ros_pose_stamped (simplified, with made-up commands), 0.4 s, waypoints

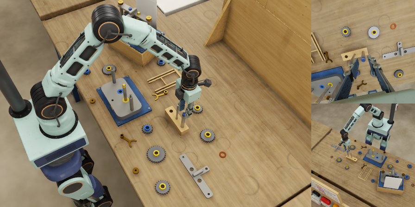R 524 -155 171, -1 0 -100, 0 -100 0, 34. Base. Camera 22 -751 1301, 30 50 -81, 86 -51 0
pose: {position: {x: 0.5235, y: -0.1548, z: 0.1706}, orientation: {x: -1.000, y: 0.002, z: 0.003, w: 0.001}}
gripper: {position: 0.0344}
base: {forward: 0.0000, left: 0.0000, turn_left: 0.000}

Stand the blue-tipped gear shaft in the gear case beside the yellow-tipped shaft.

pose: {position: {x: 0.5229, y: -0.1546, z: 0.1449}, orientation: {x: -1.000, y: 0.002, z: 0.003, w: 0.001}}
base: {forward: -0.0002, left: -0.0002, turn_left: 0.000}
